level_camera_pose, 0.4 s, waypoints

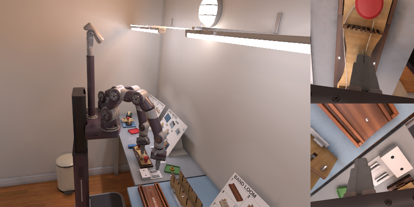R 77 850 1200, 0 100 0, -98 0 22, 0. L -36 930 1507, -1 100 0, -96 0 -29, 0. Base. Camera 992, 2 32 95, 100 -7 0
R519713550500600500402500522000 L491732627499600500404500471000 B500500500

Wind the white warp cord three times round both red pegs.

R519712550500600500402500522000 L482732647499600501404500471000
